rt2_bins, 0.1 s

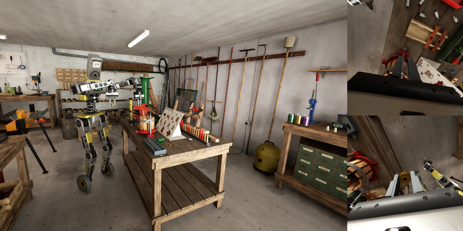R 451 -126 1099, 0 0 -100, -71 -71 0, 29. L 492 240 1053, 3 -2 -100, 48 88 0, 16. Base. Camera 1656 -1280 1346, -42 88 -21, 90 43 3

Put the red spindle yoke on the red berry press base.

0 128 128 128 128 128 128 255 128 128 128 128 128 128 219 128 128 140
